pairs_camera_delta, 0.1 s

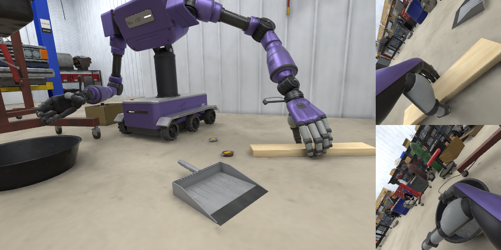R -670 -107 1065, 56 24 -79, -81 33 -48, 168, tips 26 -19 216, 37 182 218, 7 183 219, -22 184 213, -49 181 180. L 578 109 981, 27 95 17, 11 -20 97, 112, tips 26 -13 218, 37 -150 220, 7 -151 220, -22 -151 213, -48 -155 191. Camera 371, -6 -98 -20

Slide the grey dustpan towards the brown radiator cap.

R: position x=+0 y=+0 z=+0 rotation rx=-0.1 ry=+0.0 rz=+0.1 thumb thumb_x=+0 thumb_y=+0 thumb_z=+0 index index_x=+0 index_y=+0 index_z=+0 middle middle_x=+0 middle_y=+0 middle_z=+0 ring ring_x=+0 ring_y=+0 ring_z=+0 little little_x=+0 little_y=+0 little_z=+0 | L: position x=-2 y=-24 z=-5 grip=-1 thumb thumb_x=+0 thumb_y=+0 thumb_z=+0 index index_x=+0 index_y=+0 index_z=+0 middle middle_x=+0 middle_y=-1 middle_z=+0 ring ring_x=+0 ring_y=+0 ring_z=+0 little little_x=+0 little_y=+0 little_z=+0
